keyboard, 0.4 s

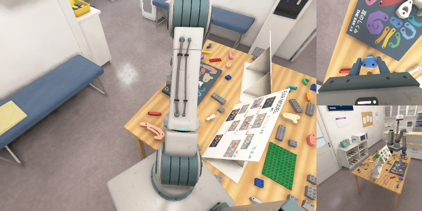R 99 697 588, 0 100 -1, 100 0 -4, 46. Base. Head -32 54. Camera 793, 0 81 58, 100 0 0

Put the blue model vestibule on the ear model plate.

> d79 f4 w71 e24 x10
